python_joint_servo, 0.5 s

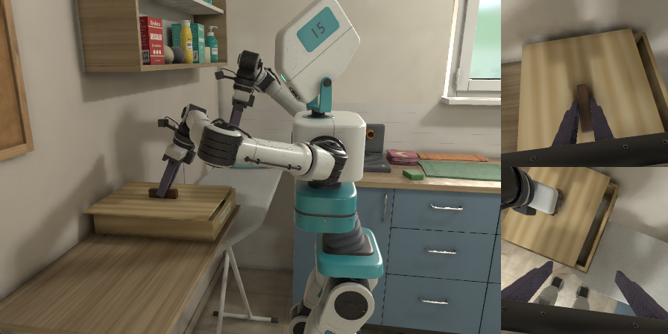R joints 127 18 -79 103 -65 99 -102, 358 -15 1194, 25 5 -97, 21 -98 0, 128. L joints 109 40 -94 107 -97 83 -114, 536 154 1060, 43 -1 -90, -3 -100 0, 22. Torso joints 365. Base. Camera 91 1244 1450, 15 -95 -27, -99 -15 -1
right.servo_j([2.214, 0.321, -1.383, 1.800, -1.135, 1.721, -1.788])
right.gripper.move(0.128)
left.servo_j([1.903, 0.694, -1.645, 1.859, -1.696, 1.442, -1.993])
left.gripper.move(0.022)
torso.move(0.365)
base.move(0.000, 0.000, 0.000)

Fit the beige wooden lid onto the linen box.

right.servo_j([2.213, 0.322, -1.382, 1.802, -1.135, 1.720, -1.788])
left.servo_j([1.892, 0.561, -1.634, 1.820, -1.706, 1.453, -1.903])
left.gripper.move(0.000)
